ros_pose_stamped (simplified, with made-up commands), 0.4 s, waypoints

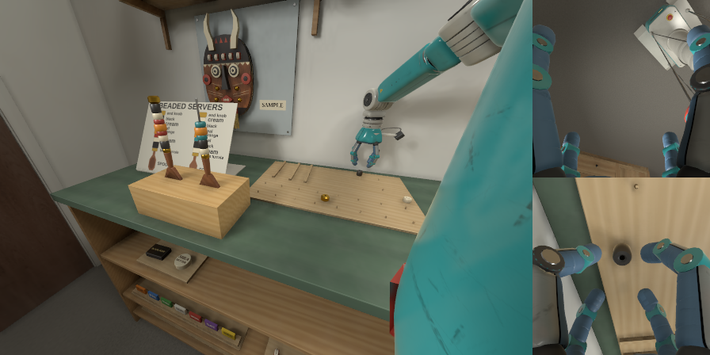R 280 -782 866, 0 1 -100, 54 84 0, 50, tips 0 -31 123, 31 0 124, 0 32 123, -32 0 123. L 454 161 1274, 0 0 -100, 0 -100 0, 126, tips 0 73 123, 73 0 123, 0 -73 123, -73 0 123. Base. Head -49 26. Camera 137 -69 1103, 59 -68 -44, -75 -66 0
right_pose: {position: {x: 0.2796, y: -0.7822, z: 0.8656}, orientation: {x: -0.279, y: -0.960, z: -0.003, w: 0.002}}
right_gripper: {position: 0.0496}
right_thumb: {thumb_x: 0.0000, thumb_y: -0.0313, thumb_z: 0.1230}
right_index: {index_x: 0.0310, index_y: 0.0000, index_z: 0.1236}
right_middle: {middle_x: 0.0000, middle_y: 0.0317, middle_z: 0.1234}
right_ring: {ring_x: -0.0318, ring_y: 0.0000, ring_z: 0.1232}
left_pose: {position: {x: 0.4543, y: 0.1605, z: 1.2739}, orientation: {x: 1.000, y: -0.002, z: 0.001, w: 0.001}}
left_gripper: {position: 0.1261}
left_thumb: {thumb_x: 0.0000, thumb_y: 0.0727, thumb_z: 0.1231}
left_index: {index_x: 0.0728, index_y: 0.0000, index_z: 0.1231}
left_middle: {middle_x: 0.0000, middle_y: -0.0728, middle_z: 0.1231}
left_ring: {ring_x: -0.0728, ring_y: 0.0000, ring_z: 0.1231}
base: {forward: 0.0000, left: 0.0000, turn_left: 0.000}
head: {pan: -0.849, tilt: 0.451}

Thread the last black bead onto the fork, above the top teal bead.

right_pose: {position: {x: 0.2809, y: -0.7804, z: 0.8346}, orientation: {x: -0.277, y: -0.961, z: -0.003, w: 0.003}}
right_gripper: {position: 0.0337}
right_thumb: {thumb_x: 0.0000, thumb_y: -0.0245, thumb_z: 0.1230}
right_index: {index_x: 0.0215, index_y: 0.0000, index_z: 0.1236}
right_middle: {middle_x: 0.0000, middle_y: 0.0225, middle_z: 0.1234}
right_ring: {ring_x: -0.0238, ring_y: 0.0000, ring_z: 0.1231}
left_pose: {position: {x: 0.4545, y: 0.1605, z: 1.2738}, orientation: {x: 1.000, y: 0.000, z: 0.000, w: 0.000}}
base: {forward: 0.0001, left: -0.0001, turn_left: 0.001}
